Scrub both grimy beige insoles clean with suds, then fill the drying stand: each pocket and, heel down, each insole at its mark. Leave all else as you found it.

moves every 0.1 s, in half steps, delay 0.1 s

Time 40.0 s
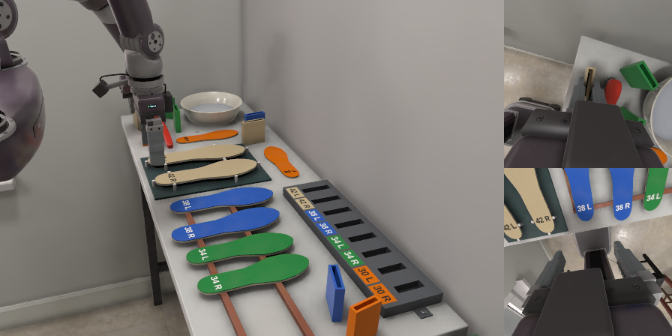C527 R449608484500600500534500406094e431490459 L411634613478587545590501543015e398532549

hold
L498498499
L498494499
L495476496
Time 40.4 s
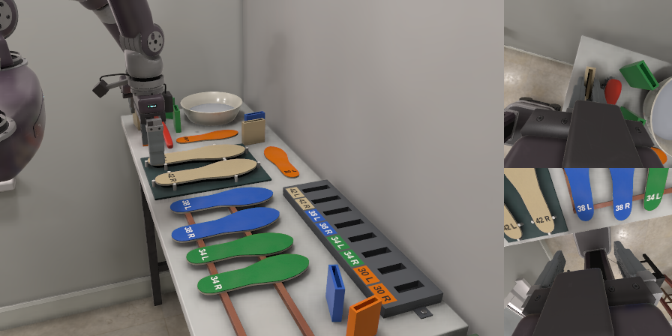C527 R449608484500600500534500406094e431490459 L411634613478587545590501543015e398532549

L489454494
L477434490
L468424486
L468432486
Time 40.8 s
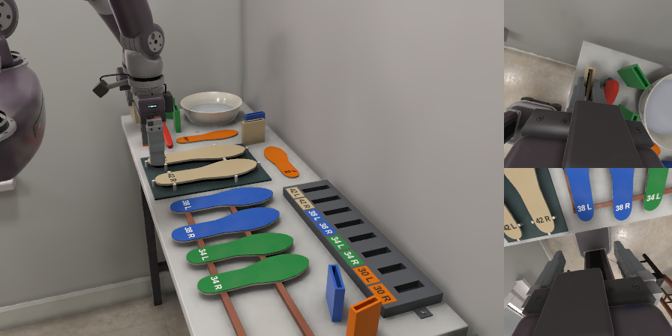C527 R449608484500600500534500406094e431490459 L409626612478587545590500543015e395524547

L474450491
L485474493
hold
hold
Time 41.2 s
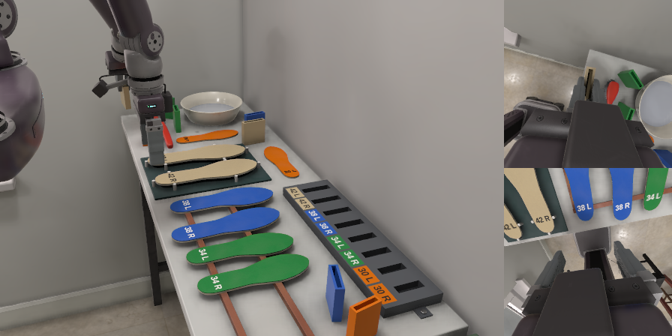C527 R449608484500600500534500406094e431490459 L404616610478587545590500543015e391515543

hold
B501501500
B507506500
B519516500
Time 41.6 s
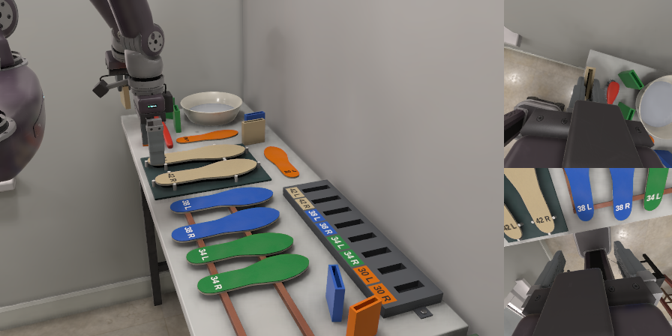C527 R449608484500600500534500406094e431490459 L404616610478587545590501543015e391515543

B529525500
B531527500
B525522500
B514512500
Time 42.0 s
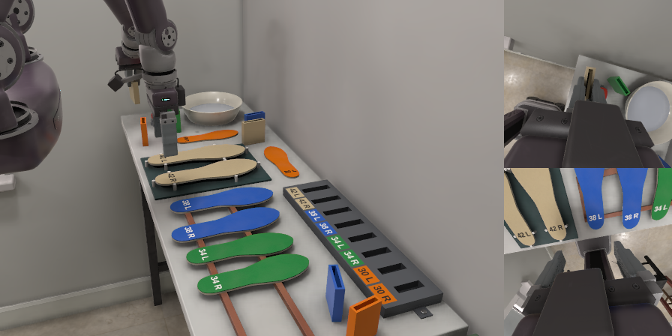C527 R456608495500600500534500406094e437490470 L410616622478587545590501543015e398515555

hold
hold
L496490492
hold
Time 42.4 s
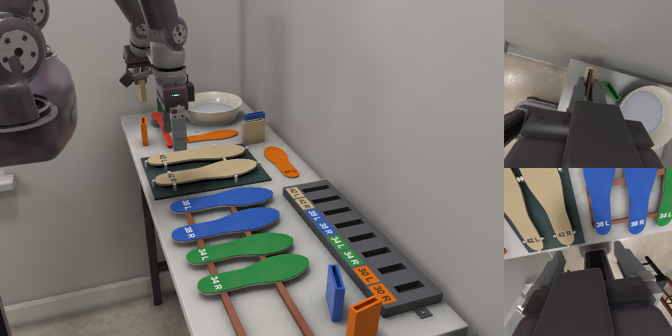C527 R458608500500600500534500406094e439489474 L413616626478587545590501543015e400515558

hold
hold
hold
hold
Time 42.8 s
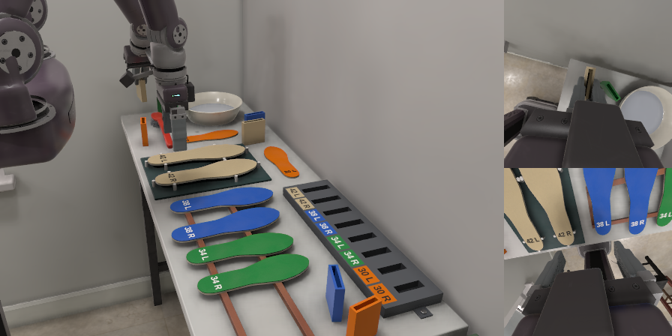C527 R458609500500600499534500406094e440490474 L413616626478587545590501543015e400515559

hold
hold
R509488479 L520496480500508500500
R515476454e501488483 L546492457500516500500e515480477
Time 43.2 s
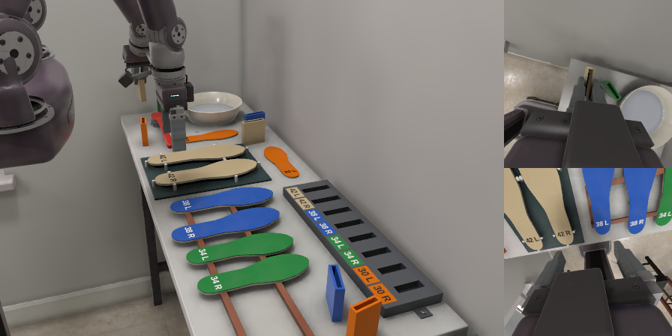C527 R458608499500600500534500406094e440490474 L412616626478587545590501543015e400515559

R522464429e503468447 L565484434500524500500e521474466
R526456414e501462436 L578482421500530500500
R528452408 L582484416500532500500
R529450409 L585484419498532499500
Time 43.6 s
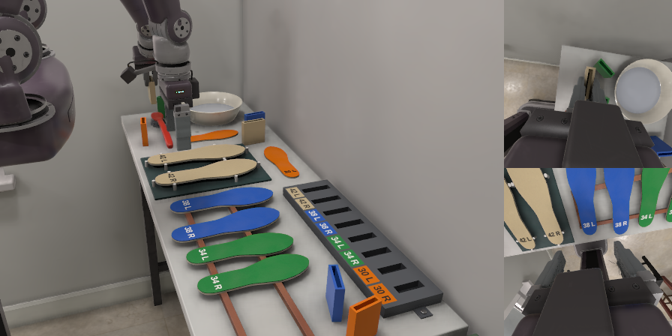C527 R463602487500600500534500406094e441483464 L425614614485586548596501528015e404511551

R530452412 L583488418498532499500
R529454413 L585486419498532499500
R523462427 L583484418498532499500
R516472447 L584484416498534499500
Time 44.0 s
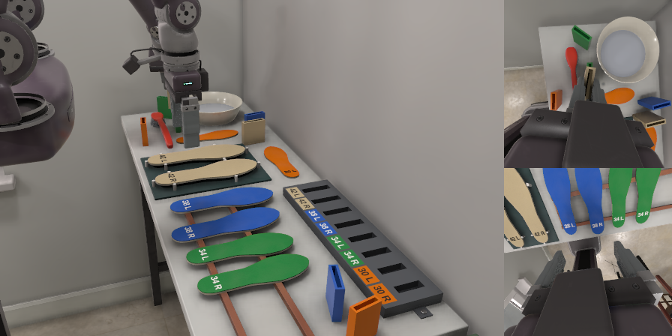C527 R469592468500600501534501406094e439475449 L443611597497586550600501505015e408508542

R508486470 L586484417498534499500
R503494490 L586484417498532499500
L585486419498532499500
L586488417498534499500
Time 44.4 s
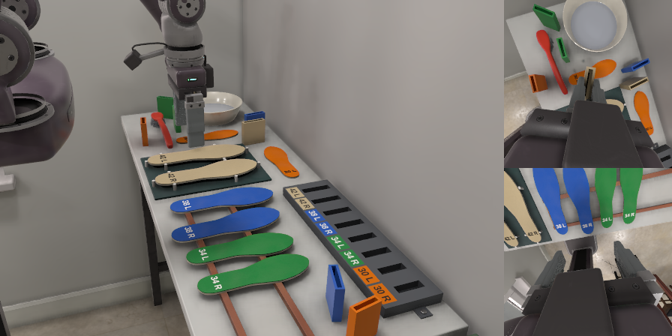C527 R471588461500600500534500406094e438473445 L461608580509586550598501481015e413507534

L584494416498534499500
L584504416498534499500
L584514416498532499500
L584520416498532499500
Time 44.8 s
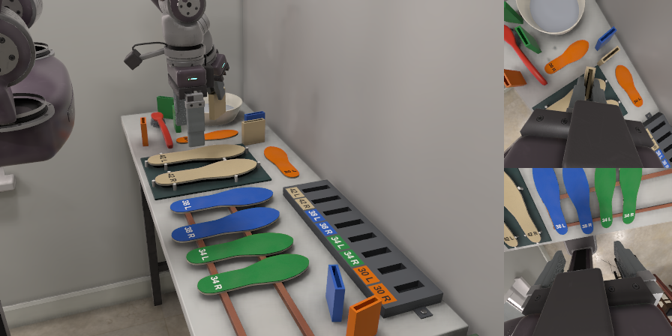C527 R471588461500600500534500406094e438473445 L479607563520587546591501459015e420508527

Re498500499 L583524418498534499500e553522470
L583524418500534497500
L582524416500534497500
L582524416498534499500
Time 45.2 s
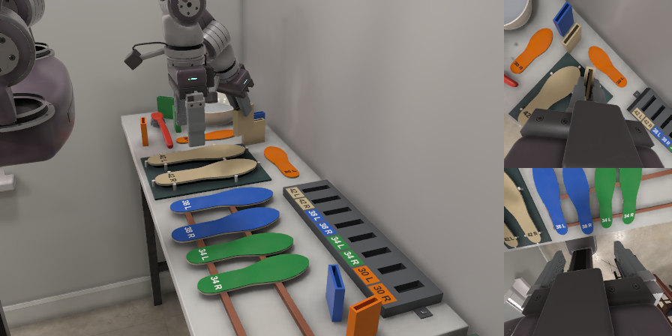C527 R472588461500600500534500406094e437473445 L497612546530587540579501439015e430513521

L582524416498532499500
L583524418498532499500
L583522418500534497500
L582522416500534497500
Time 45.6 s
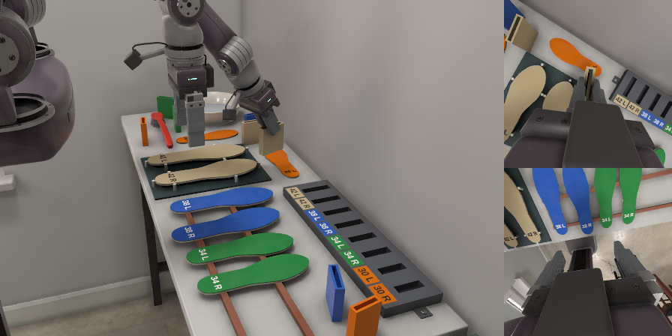C527 R472588461500600500534500406094e437473445 L515618529538587532563501422015e440522514

L579524417498534499500
L576522420498532499500
L565518434500526497500
L548512451500520497500
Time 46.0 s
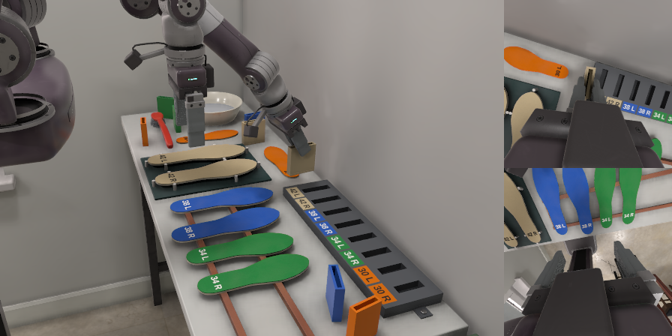C527 R472588461500600500534500406094e437473445 L532623512544587522543501410015e449535508

L525506474498512499500
hold
hold
hold
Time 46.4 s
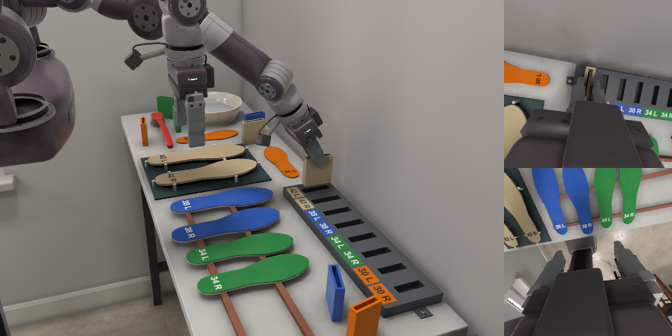C527 R472588461500600500534500406094e437473445 L539625505546587517534500406015e451543506

hold
hold
hold
R496498502 L498498503
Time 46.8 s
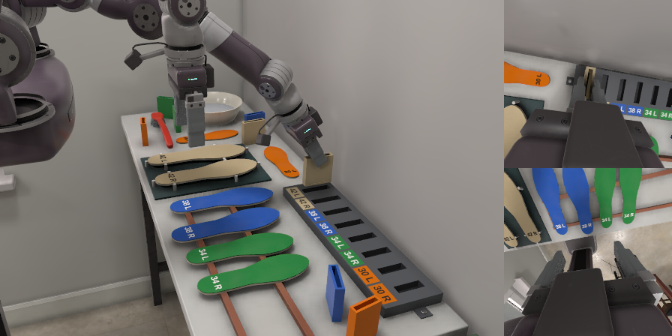C527 R472588461500600500534500406094e437473445 L539625505546587517534500406015e451543506

hold
L498498503
hold
hold
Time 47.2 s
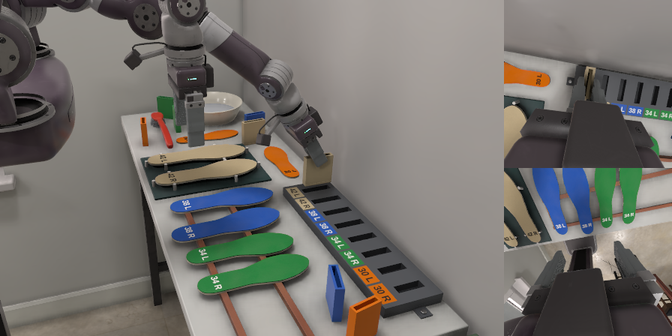C527 R471588461500600500534500406094e437473445 L539625505546587517534500406015e451543506

L496502499501500498500
L494506498502500497500
L496510499
L497510500
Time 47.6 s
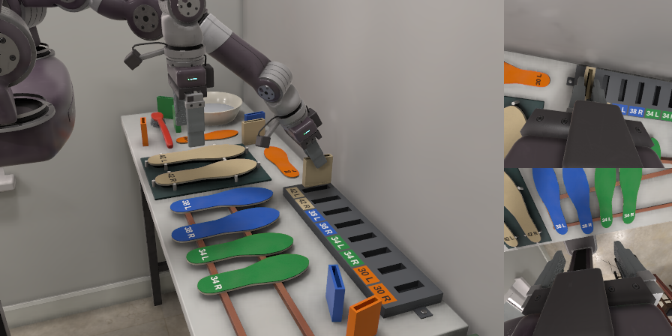C527 R471588461500600500534500406094e437473445 L539626505547586518534501406015e451543506

L497512500
L497514500
L497514500
L497514500
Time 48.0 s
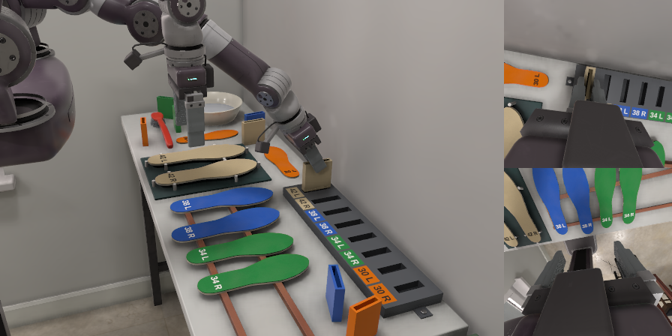C527 R471588461500600500534500406094e437473445 L539629505547586518534501406015e451546505

L499512502
L497510500
L497504500
L497500500
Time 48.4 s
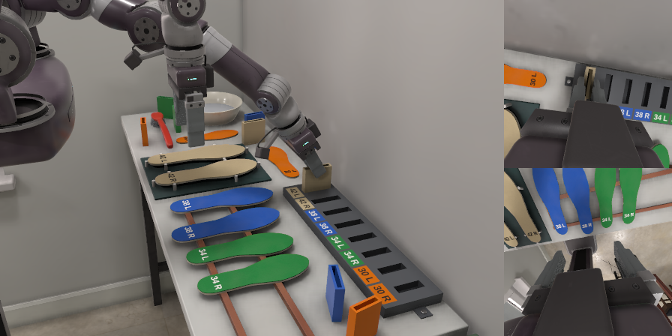C527 R471588461500600500534500406094e437473445 L538632505548586518534501406015e451549505

hold
hold
hold
hold
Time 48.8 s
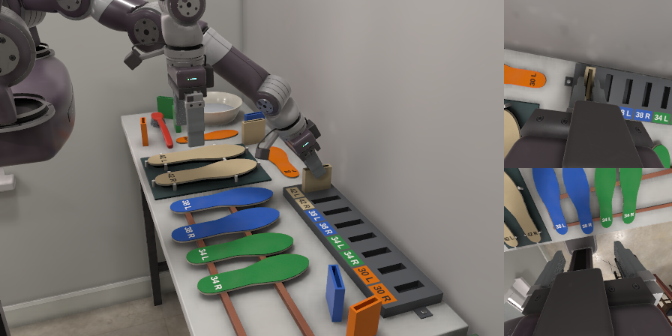C527 R471588461500600500534500406094e437473445 L538633505548586518534501406015e451549505

L497500500
hold
hold
L497500500500500500515
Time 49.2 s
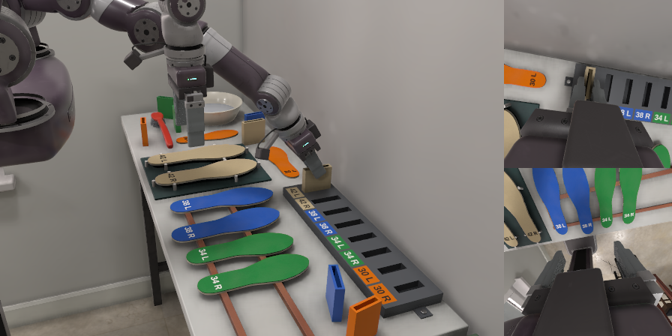C527 R471588461500600500534500406094e437473445 L538633505548586518534501406015e451549505

hold
hold
hold
hold
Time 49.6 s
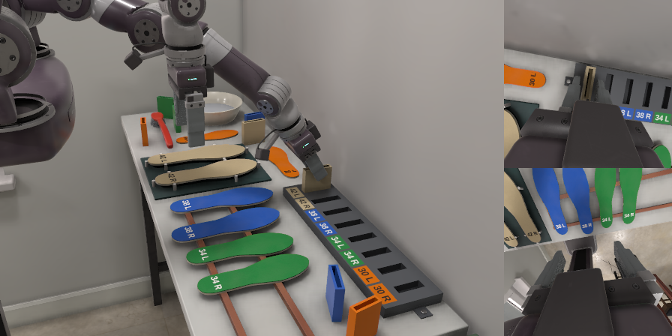C527 R471588461500600500534500406094e437473445 L538633505547586518534501406030e451550505

hold
hold
L497470500
R496498505500498500460 L494444505499500502500
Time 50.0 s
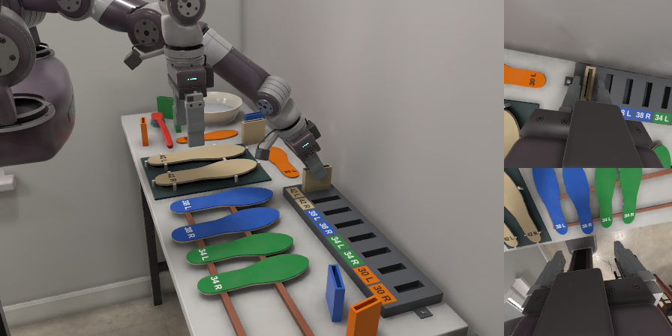C527 R471588461500600500534500406094e437473445 L538633505547586518534501406030e451550505

R486504525501492498460 L476434525498500506500
R477514550502482497462 L455442549497500510500
R469522577503474492500 L438458571495500514500
R463526595504468491500 L427478585493500515500
